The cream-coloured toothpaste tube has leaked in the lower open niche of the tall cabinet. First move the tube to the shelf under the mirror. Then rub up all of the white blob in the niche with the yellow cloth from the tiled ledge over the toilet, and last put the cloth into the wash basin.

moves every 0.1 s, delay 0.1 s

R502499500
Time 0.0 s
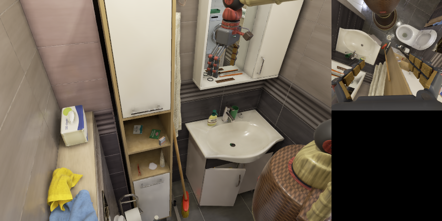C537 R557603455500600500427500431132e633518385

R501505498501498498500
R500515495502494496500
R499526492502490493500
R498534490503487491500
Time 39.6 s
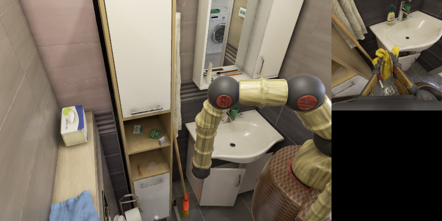C537 R550740457518562577597501477014e547595399

R542488533498504501500
R542492535497504500500
R540494536498504500500
R539497538498504501500
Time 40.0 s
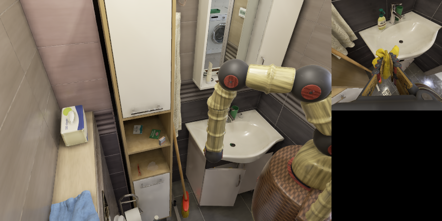C537 R568737472521565573596501472014e558588416

R538500538498504501500
R537504539498504501500
R535506540498504501500
R535508540498504500500
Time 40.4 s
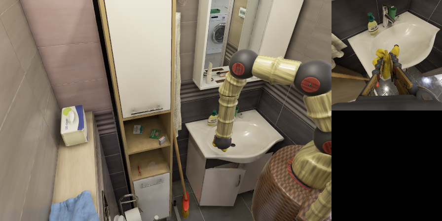C537 R584738489523568570594501467014e572587434

R534511539498504501500
R534514538497504501500
R535516538497504501500
R534518537498504501500
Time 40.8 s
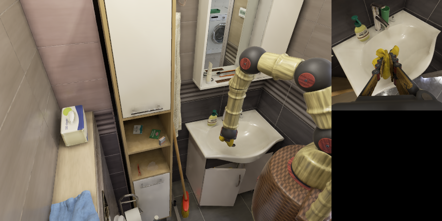C537 R599744507526571565593500462014e586591450

R534520535498504501500
R534523533498503501500
R533526529498503501500
R525533521
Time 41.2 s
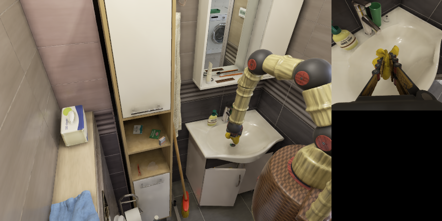C537 R615754522529574561591500458014e600599463

R516540513500501500500e508542523
R510544508
R507544506
R505538503
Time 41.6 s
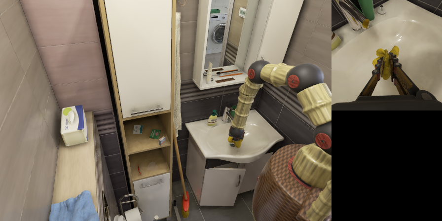C537 R622772529529574560590500456014e607615472

R503530500
R500524499
R499519499
R499510499
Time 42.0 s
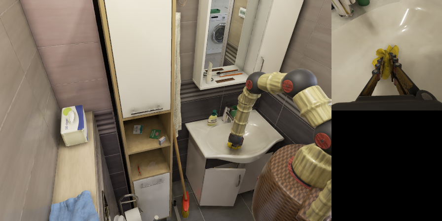C537 R623786530529574560590500457014e608630474

hold
hold
hold
R500499498500501500540
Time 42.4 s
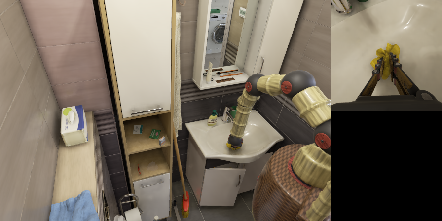C537 R623787530529574561590500457014e608633474

R500499498500501500540
R500499499500500500540
R500498499499500500540
R501498499499501500540
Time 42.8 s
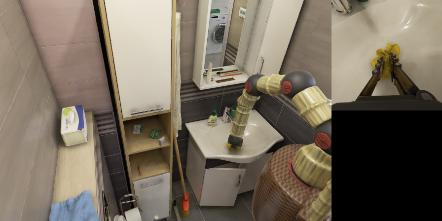C537 R623788530529574561590500457017e608633474

R500498499500501500540
R500499499500500500540
R500498499500500500540
R501498499500500500540
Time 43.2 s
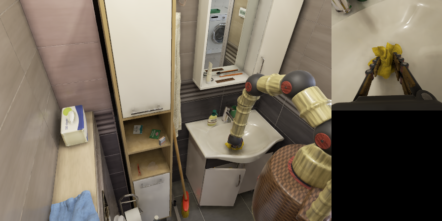C537 R623788530529575560590500456045e608633474

R500498498500500500536
R500499498
hold
hold
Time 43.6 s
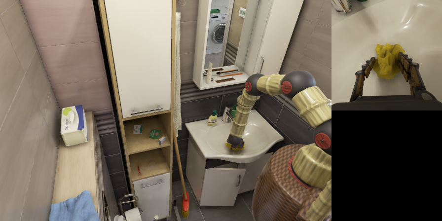C537 R623787530529575560590500456080e608633474

hold
hold
hold
hold
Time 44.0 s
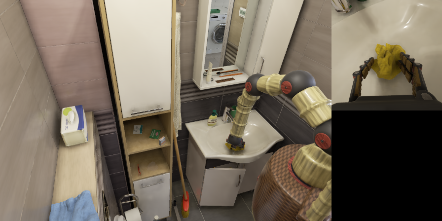C537 R623788530529575560590500456084e608633474

hold
R500497498
R498490495
R496482491
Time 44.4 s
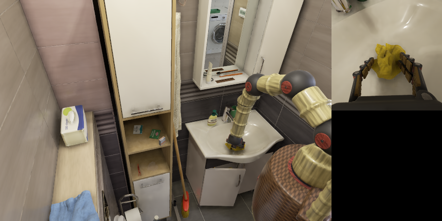C537 R623787529529575560590500456084e608633474

R495475488
R495472487
R494470487
R493468487
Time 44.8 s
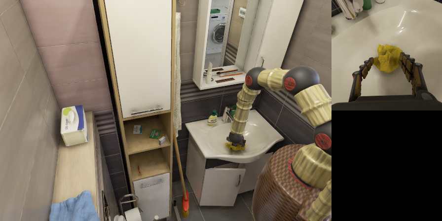C537 R621777524529575560590500456085e605623472

R493462485
R493457483
R492455484
R493459484
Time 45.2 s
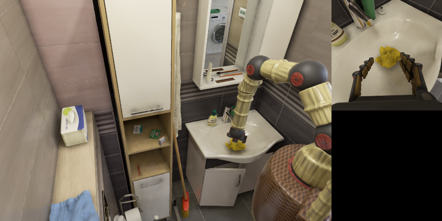C537 R617760518529575560590500457085e602607467

R495468488
R497479492
R499489497
Re495500503
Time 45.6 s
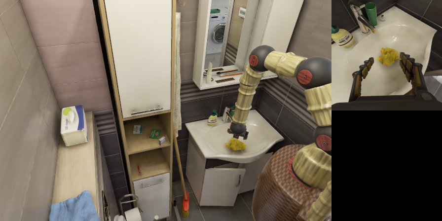C537 R615748513529575560590500456085e600594462

hold
hold
R500498498
hold
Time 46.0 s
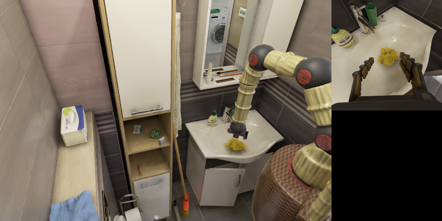C537 R615748513529575560590500456085e600593462

R500498498
R499498497
hold
hold
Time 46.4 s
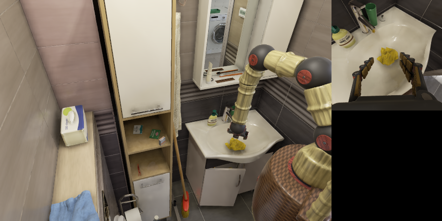C537 R615748513529575560590500456085e599593462

hold
hold
hold
hold
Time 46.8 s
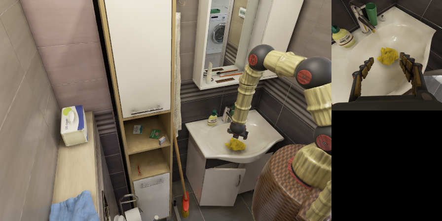C537 R615748513529575560590500456085e599593462

hold
hold
hold
hold
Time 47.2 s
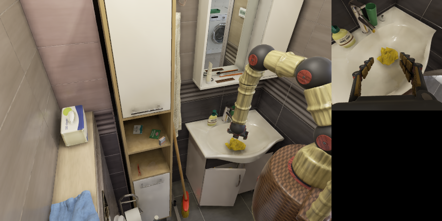C537 R615748513529575560590500456085e599593462

hold
hold
hold
hold
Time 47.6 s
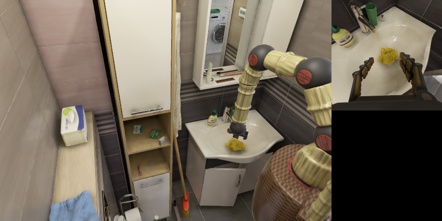C537 R615748513529575560590500456085e599593462

hold
hold
hold
hold
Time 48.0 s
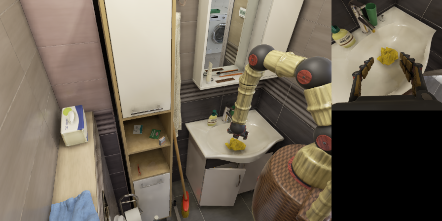C537 R615748513529575560590500456085e599593462

done
